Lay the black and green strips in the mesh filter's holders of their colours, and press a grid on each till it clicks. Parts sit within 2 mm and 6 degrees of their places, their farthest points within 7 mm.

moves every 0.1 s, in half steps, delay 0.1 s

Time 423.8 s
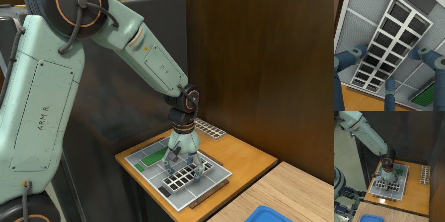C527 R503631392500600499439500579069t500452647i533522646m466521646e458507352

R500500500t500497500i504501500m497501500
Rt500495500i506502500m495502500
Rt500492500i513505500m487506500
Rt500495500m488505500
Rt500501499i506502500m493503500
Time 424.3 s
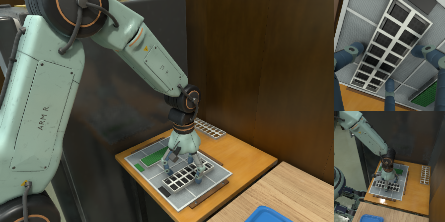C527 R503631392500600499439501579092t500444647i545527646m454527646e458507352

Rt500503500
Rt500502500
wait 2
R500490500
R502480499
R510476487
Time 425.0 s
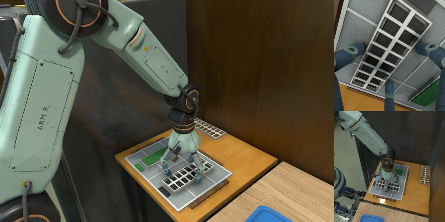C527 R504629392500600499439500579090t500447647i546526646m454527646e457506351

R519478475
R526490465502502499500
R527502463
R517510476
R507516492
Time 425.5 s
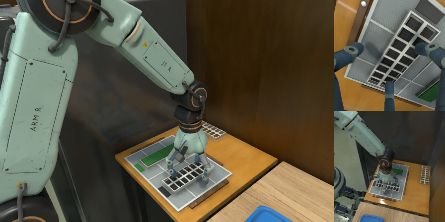C527 R509627385500600500440500580090t500447647i546526646m454527646e457505348

R502518499
R500516500i500500501
R499520498
R499522498m501499501
R499522498
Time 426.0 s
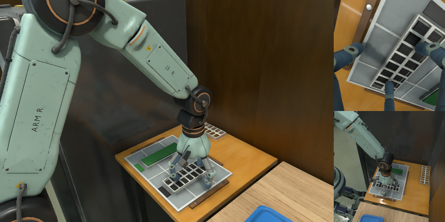C527 R509629385500600501440499580091t500447647i546527645m453527646e459506349

R500522500i500500502
hold
hold
R499508498i500501503
R500492500498502497500t500494500i505504503m496503502
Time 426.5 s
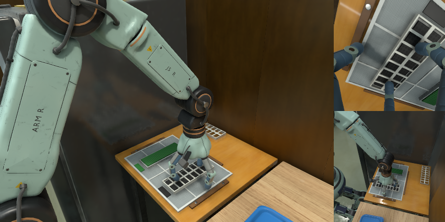C527 R509629385499600501440498580090t500447647i546526646m453527646e459506349

R503464513498508497500t500484500i517510501m485509501
R508442532498520497500m487508500
R514458563499538498500i508504499
R523486591500554500500i501500499m498501499
R529502605500562500500
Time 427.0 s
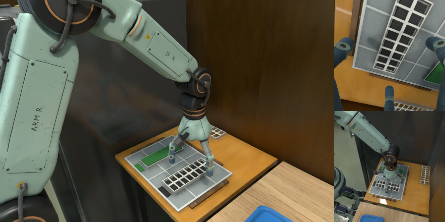C527 R513620398500600500464500593122t500431647i560535647m440535647e459507352

R527504606502564499500
R526504604503564500500
R526504604503564500500
R526504604503564500500
R526504604502564499500
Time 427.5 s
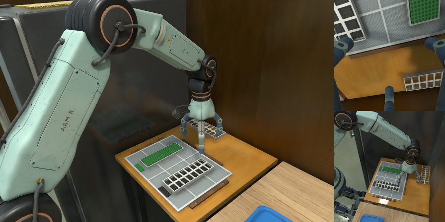C527 R520621427500600499524501597122t500431647i560534647m440534647e469520368

R528502603502564499500
R526502601503562500500
R525504597503560500500
R525504587502554499500
R518502565503538498500
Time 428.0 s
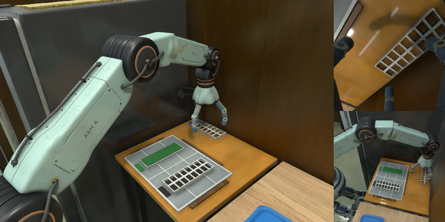C527 R528622453499600499573501568122t500431647i560534647m440534647e476544386

R510500538503522498500
R505498516502512499500
R502500506
hold
hold
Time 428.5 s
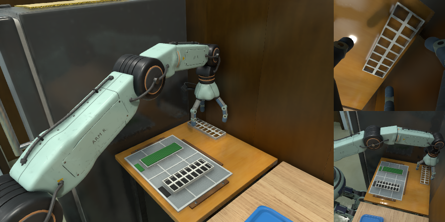C527 R529622459500600500580500560122t500431647i560534647m440534647e477552389

R500512500
R501526502
R501536502501500502500
R498542501
R500536500
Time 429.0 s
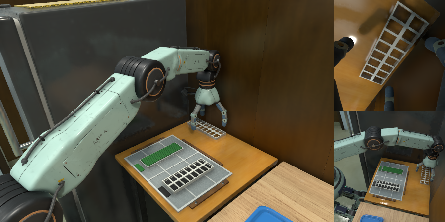C527 R529629459499600500580500560122t500431647i560534647m440534647e478554390

R500526500
R500522500
R500518500
R500512500
hold
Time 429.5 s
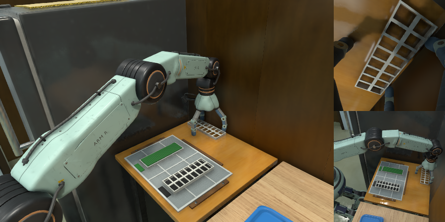C527 R529633459500600500580500560122t500431646i560534646m440535646e478555390

hold
Rt500507500i496498500m504498500
hold
Rm505497500
Ri495497500m506497500
Rm506496501
Rt500500501i495497501m506496501
Rt500499501i494497501m506496501
hold
Rm506497501
Ri495497500m506497501
hold
Ri495497501m502499501
Ri495497501
hold
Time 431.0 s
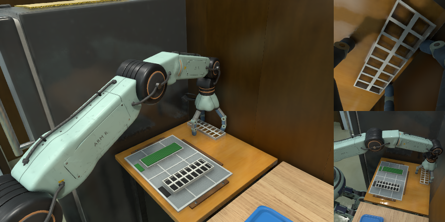C527 R529633459500600500580500560111t500433647i553530646m445531646e478555390

Rm501500500
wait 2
Ri496498500
Rt500505500i497499500m504498501
Rt500510500i491495500m511494501
Rt500516501i484491500m518490501
Rt500517500i482490499m520489500
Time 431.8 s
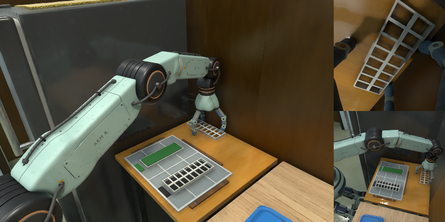C527 R529633459500600500580500560103t500437647i548528646m448530646e478555390

Rt500515500i485491499m518490499
Rt500515499i489493498m515491498
Rt500515499i490494498m513492498
Rt500517498i490494497m511493498
Rt500518498i490493497m511493498
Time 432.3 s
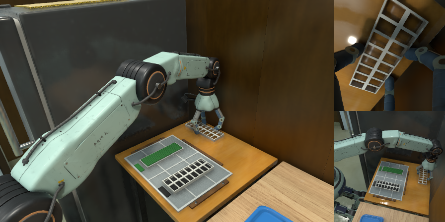C527 R529633459499600499580501560067t500449646i530518645m467520645e478556390

R502504503t500518498i491492497
R502492503t500518498i492491497
R496470498502494499500
R486444488500486500500i492489497m508491498
R467446475500470500500
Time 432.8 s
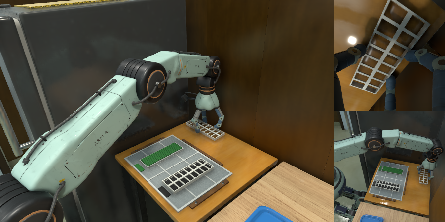C527 R528629458499600500578501563063t500451646i528520645m470521645e477550389

R448470460500450500500
R435488447500438500500i492487497m507490497
R431496442500434500500
R430498440500434500500
R430498443498434501500
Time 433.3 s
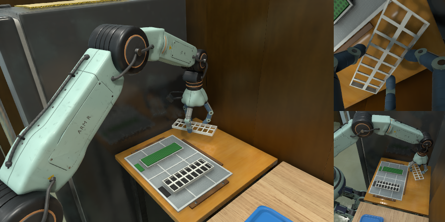C527 R513623446500600501537499593063t500451647i529519645m470520645e466526377

R431498445497434500500
R433498444497434500500
R431498442498434501500
R431498442498434501500m505490498
R434498445498436501500
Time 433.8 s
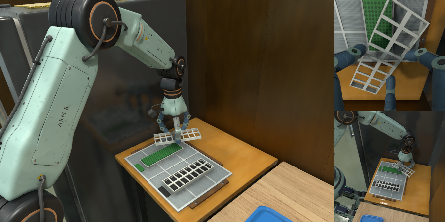C527 R493622430500600500474500597063t500451647i529519646m470520645e456512365

R439500451500442500500
R456510463500458500500i493487497
R478522482498480501500
R495522497498494501500
hold
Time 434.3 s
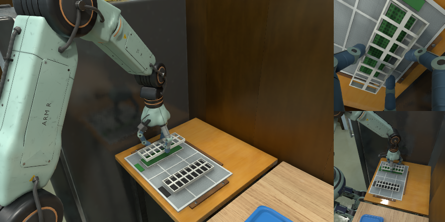C527 R482625420500600501440500580064t500451647i529519646m470520646e452508360

hold
hold
Ri493486496m504491498
R500506500
R499514498498502501500
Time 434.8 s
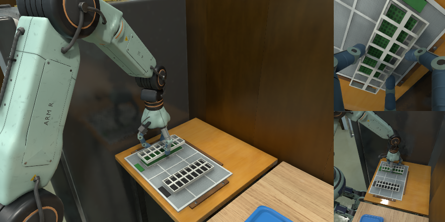C527 R482626421500600501440500580064t500451647i529518646m470520646e452508360

R500518497
R500518497498502501500
R499516498
R500514500
R500510500
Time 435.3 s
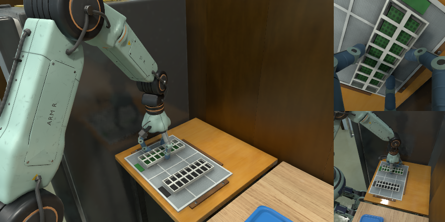C527 R482630420499600499441500581064t500451647i529518646m470520646e453510363

Rm503491499
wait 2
Rt500509499i496494498m502495499
Rt500501500i500500501m501500500
Rt500498500i502501500m498501500
Rt500496500i504502500m496502500
Rt500491500i515507500m486507500
Rt500492500i519508500m484506500
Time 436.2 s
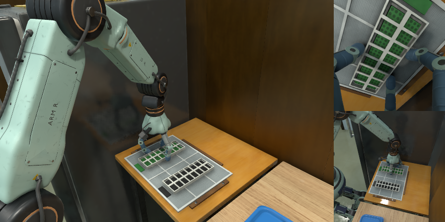C527 R482631420499600499441500581071t500447647i532521646m467522646e454510363

Rt500498500i512505500m489504500
Rt500505500m496501500
Rt500506500
hold
hold
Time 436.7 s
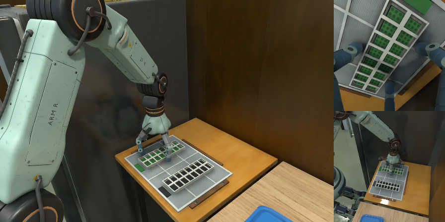C527 R482631420499600499441500581091t500446647i546527646m454527646e454510363

R500490500
R502480499
R511476489
R521480475500498500500
R528488465502498499500
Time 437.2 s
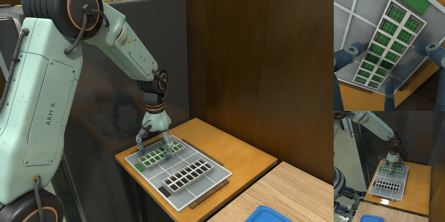C527 R483627418499600499441500581090t500447647i546527646m454527646e453508359

R532500462500498497500
R520510477
R508518491
R502518499
R500516500
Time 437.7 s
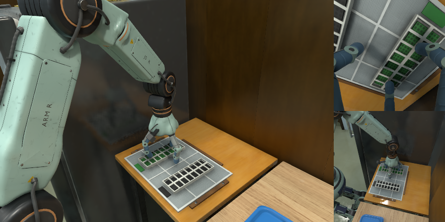C527 R488629412500600500440500580090t500447647i546527646m455527646e454507358

R500520500i499500501
R500524500m499500501
hold
Ri498500502m499500502
hold
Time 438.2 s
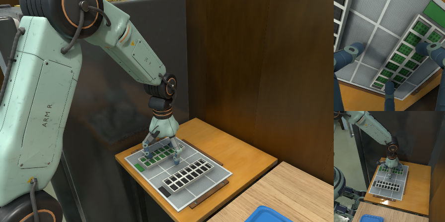C527 R488629412499600501440498580090t500447647i547527645m454527646e454508358

Ri498499503m499500502
R499520498
R499510498
R499496498t500494500i504503503m493503502
R498472497t500482500i517510501m481510500
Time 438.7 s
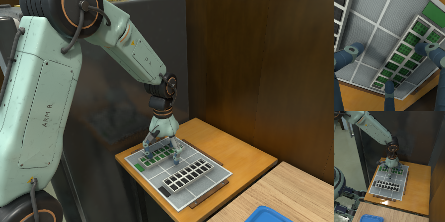C527 R488628412499600500440499580093t500445647i546527648m452527648e454507358

R489442493t500472499i529517497m474515498
R476424483t500479499i521511497m482511498
R467418475t500488499i509505498
R466422473m499501500
R469432476t500500501
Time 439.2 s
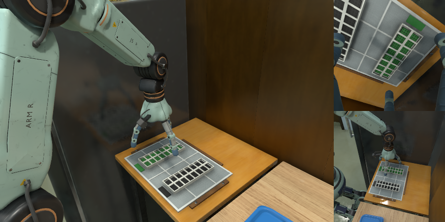C527 R482609407501600500440500580142t500417646i571541646m428541646e444500344

R476452483
R487472490t500501500
R495488497
hold
R500500500
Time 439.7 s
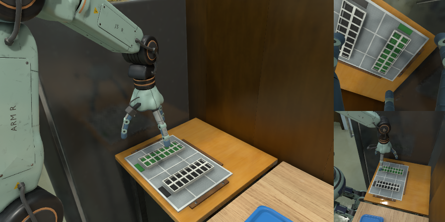C527 R478602405500600500440500580142t500418646i571541646m428541647e441498338

hold
hold
hold
hold
hold
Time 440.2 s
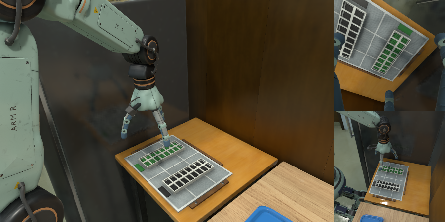C527 R478602404500600500440500580142t500418646i571541646m428541647e441498338

hold
hold
hold
hold
hold
